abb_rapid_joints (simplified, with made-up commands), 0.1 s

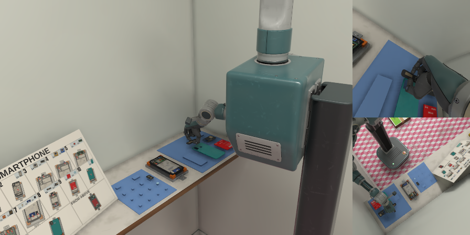R joints 8 43 -10 86 26 -54 29, 539 -405 890, 0 0 -100, 95 -32 0, 7, tips 18 31 106, 18 62 108, 6 44 64, -10 42 57, -22 41 52. Torso joints 860. Base. Camera -190 711 1630, 54 -74 -41, -82 -57 -5
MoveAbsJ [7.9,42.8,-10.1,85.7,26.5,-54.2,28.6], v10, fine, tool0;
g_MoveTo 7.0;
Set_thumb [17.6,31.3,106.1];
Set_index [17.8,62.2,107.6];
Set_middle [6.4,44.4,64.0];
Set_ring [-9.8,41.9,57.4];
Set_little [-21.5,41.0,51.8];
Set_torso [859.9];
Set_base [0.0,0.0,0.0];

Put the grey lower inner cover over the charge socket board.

MoveAbsJ [4.8,39.0,-11.4,94.3,18.9,-59.3,34.8], v400, fine, tool0;
g_MoveTo 0.0;
Set_thumb [17.6,33.8,105.0];
Set_index [17.9,58.5,106.0];
Set_middle [6.5,43.9,64.4];
Set_ring [-9.9,41.6,57.5];
Set_little [-21.1,41.1,52.2];
Set_base [0.1,0.0,0.0];
